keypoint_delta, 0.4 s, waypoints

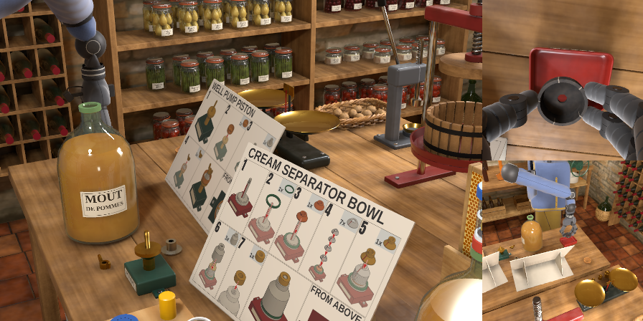R -385 626 1662, 0 100 -1, -50 0 87, 49, tips 0 -38 176, 15 33 178, -15 34 178. Base. Camera 729, -1 38 92, 100 2 0

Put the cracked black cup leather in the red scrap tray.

R499516500491500512509500488t500509498i500494498m500492498 B500500500
